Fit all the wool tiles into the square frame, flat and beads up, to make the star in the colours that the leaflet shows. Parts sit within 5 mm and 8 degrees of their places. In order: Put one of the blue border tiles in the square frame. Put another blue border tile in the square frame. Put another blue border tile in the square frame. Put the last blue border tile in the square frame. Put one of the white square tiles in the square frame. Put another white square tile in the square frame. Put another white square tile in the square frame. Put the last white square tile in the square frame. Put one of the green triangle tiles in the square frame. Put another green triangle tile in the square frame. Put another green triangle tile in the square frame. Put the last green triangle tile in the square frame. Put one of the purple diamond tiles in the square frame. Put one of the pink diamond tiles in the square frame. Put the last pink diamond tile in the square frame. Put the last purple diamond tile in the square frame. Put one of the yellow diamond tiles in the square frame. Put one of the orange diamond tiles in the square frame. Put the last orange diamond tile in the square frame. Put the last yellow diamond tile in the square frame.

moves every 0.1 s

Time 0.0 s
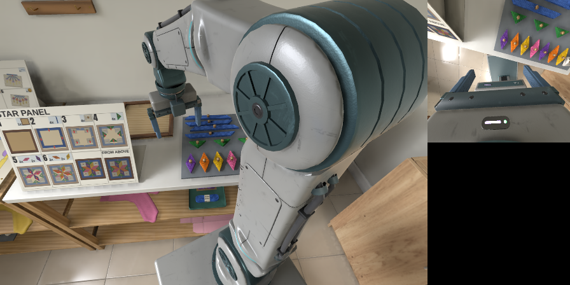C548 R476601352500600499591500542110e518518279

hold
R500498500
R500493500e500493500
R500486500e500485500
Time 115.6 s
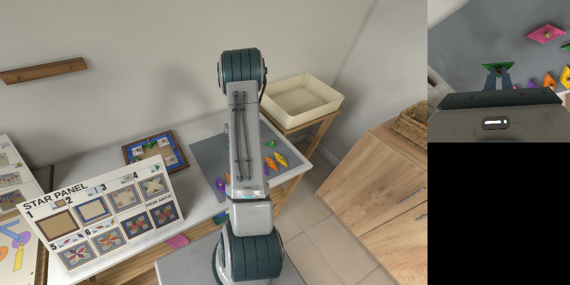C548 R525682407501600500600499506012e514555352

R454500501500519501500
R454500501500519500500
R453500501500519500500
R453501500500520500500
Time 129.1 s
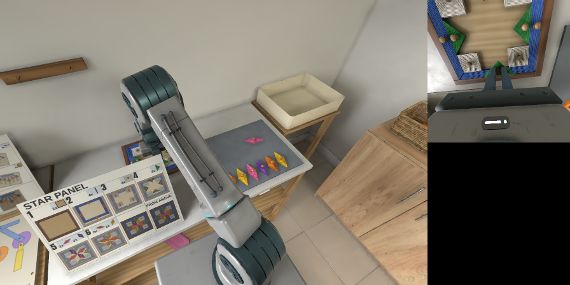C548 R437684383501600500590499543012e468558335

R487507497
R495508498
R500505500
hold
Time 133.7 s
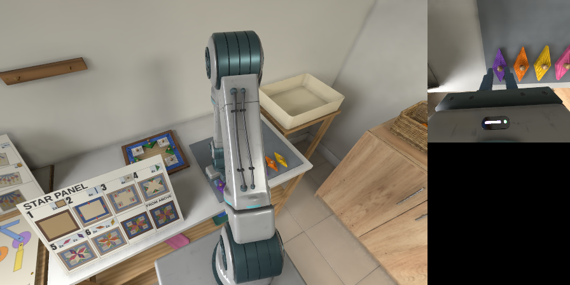C548 R508688357501600500588499548025e510543340

hold
hold
R502503499500503500500
R503506499500506500500
R503509499
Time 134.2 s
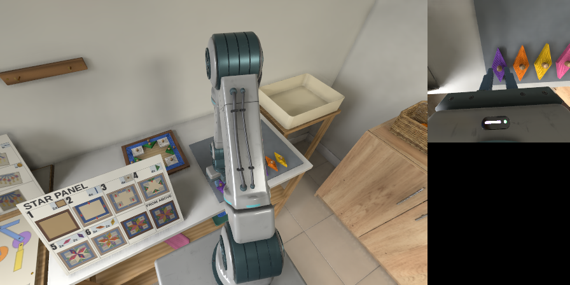C548 R509689357501600500590499544025e510544341

R501510500
R500509500
R500508500
hold
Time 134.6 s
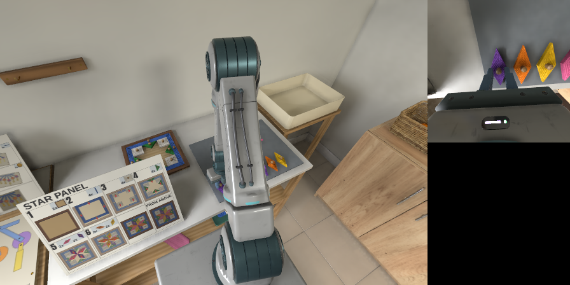C548 R509693357501600500590499543025e510547344

hold
R500500500
hold
R500500500500500500476
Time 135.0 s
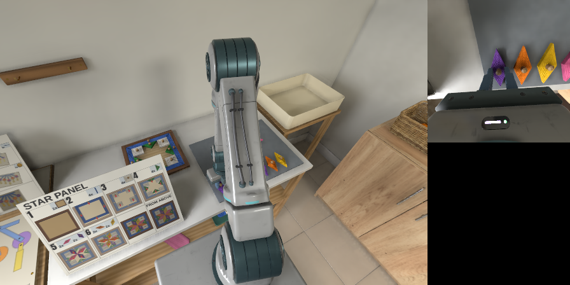C548 R509693357501600500590499543024e510547344

hold
hold
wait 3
R500493500
R498485501
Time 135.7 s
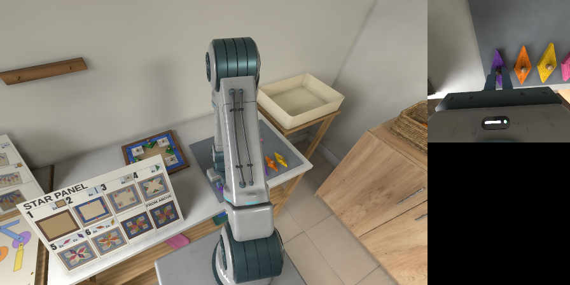C548 R509692356501600500590499543012e510546343

R488479505500499500500
R477477510500497500500
R464482517499495500500
R456489521499493500500
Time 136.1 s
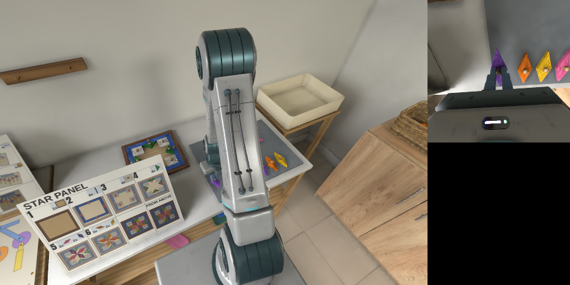C548 R500683361501600500589499546012e505540336

R452495523500491500500
R451498523500491500500e470509498
R451499523500492500500e471511500
R451499523500492501500e474512502
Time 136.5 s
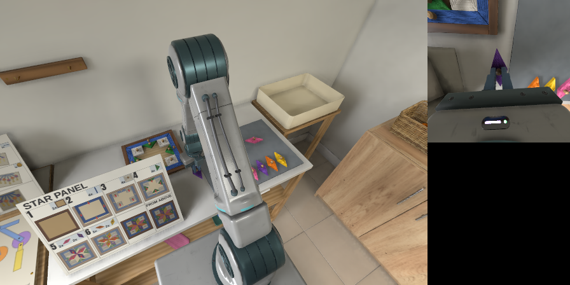C548 R480682371501600499582499557012e492544335

R452500523500491501500e477513504
R452500523501491500500e478516505
R452500523501492500500e478517505
R451500523500492501500
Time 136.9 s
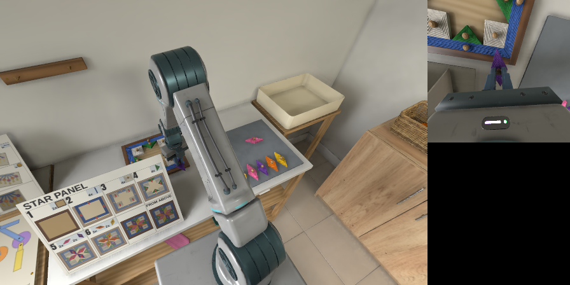C548 R460682381501600500574499567012e482550337

R452501523500492501500
R454503523500492500500
R461505518500493500500
R471506514
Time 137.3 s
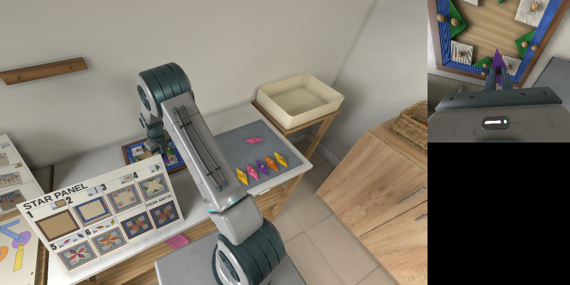C548 R441683390501600499566500575012e474560341

R485507508501498501500
R495508503
R500506500
hold
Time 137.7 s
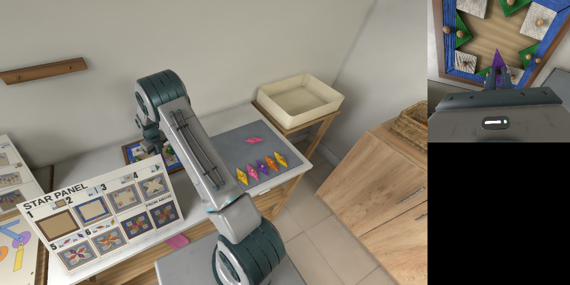C548 R436686392501600500565500576012e471564342

hold
hold
hold
R500506500500501500500
R500512500
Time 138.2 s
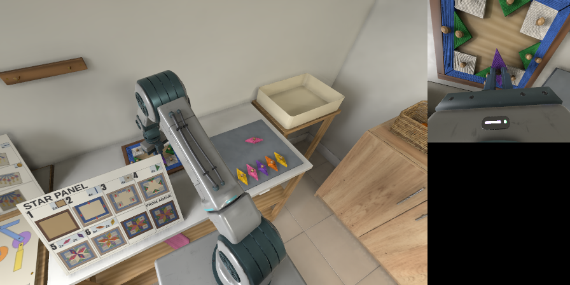C548 R436688392501600500565500576012e471565342

R500515500500501500500
R500512501
R501508500
R501505499
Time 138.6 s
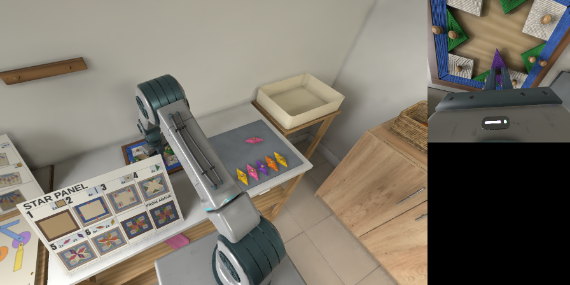C548 R437692392501600500566500575012e470568344

R501504499
R501504500
hold
hold
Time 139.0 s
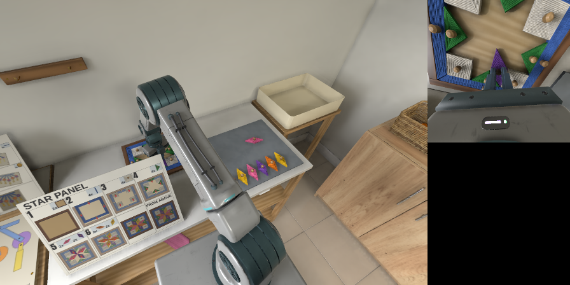C548 R437694392500600500566500575012e470569344

hold
R500500499500500500512
hold
hold
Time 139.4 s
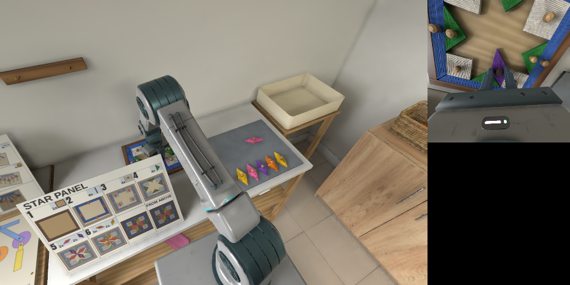C548 R437694392500600500566500575024e470569344

hold
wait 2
R500492501
R503484500
R517480498500501500500
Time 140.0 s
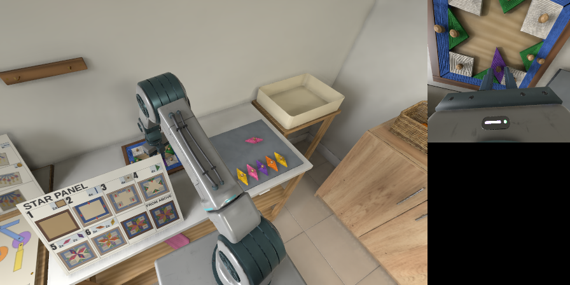C548 R438689391500600500566500575024e471566343

R533481495500503500500
R546486494500504500500
R553492493500505500500
R555497492499506500500
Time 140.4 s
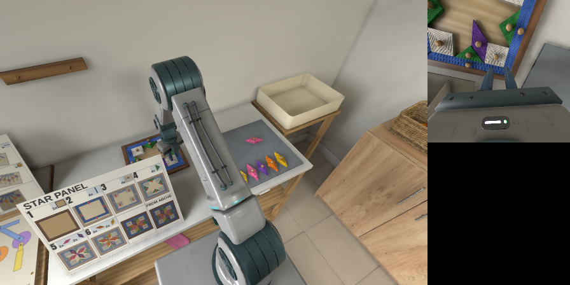C548 R458685389500600500571500571024e481556342

R556499492499506500500
R556500492500506499500
R557500492500506499500
R556499491500506500500
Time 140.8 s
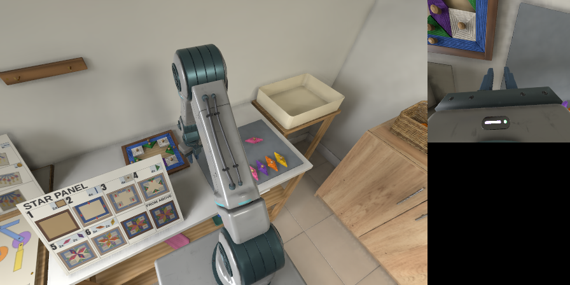C548 R482684385501600500577500564024e493550343

R556499492500506500500
R556500492500506500500
R556500492500506499500
R557500492500506499500
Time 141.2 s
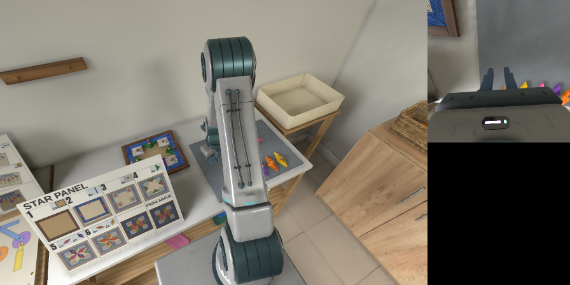C548 R505684381501600500582499557024e508546343

R557500492500505500500
R557500492500505500500
R557500492500506500500
R556501492500506500500
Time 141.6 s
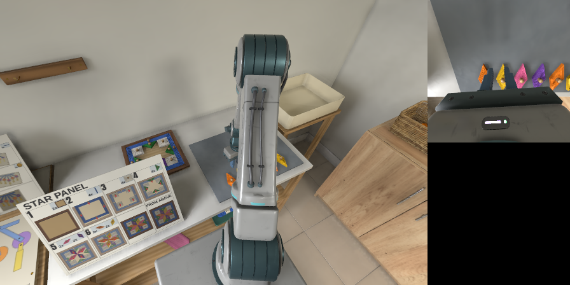C548 R529684378500600500586500550024e524545343

R555502493500506499500
R546503494500505499500
R533504495500503500500
R519506497
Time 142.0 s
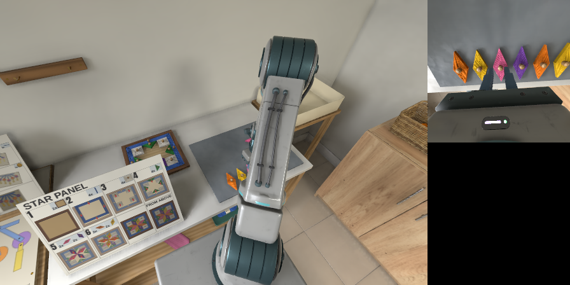C548 R546686375500600500589500545024e537546342

R508508499
R501506500
hold
hold
